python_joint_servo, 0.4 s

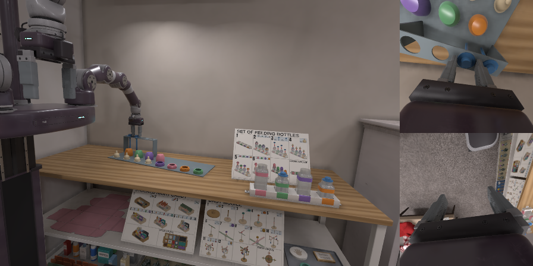R joints 12 -9 19 116 0 54 -12, 330 -246 440, 0 0 -100, 0 100 0, 94. L joints 91 73 11 44 0 47 -7, 51 753 149, 0 7 -100, -100 10 0, 42. Torso joints 864. Base. Camera 753 -687 455, -16 97 -17, 98 17 5
right.servo_j([0.218, -0.158, 0.339, 2.018, 0.000, 0.944, -0.218])
right.gripper.move(0.094)
left.servo_j([1.588, 1.276, 0.196, 0.774, 0.007, 0.823, -0.119])
left.gripper.move(0.042)
torso.move(0.864)
base.move(0.000, 0.000, 0.000)

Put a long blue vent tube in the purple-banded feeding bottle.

left.servo_j([1.588, 1.278, 0.194, 0.772, 0.007, 0.825, -0.119])
left.gripper.move(0.021)
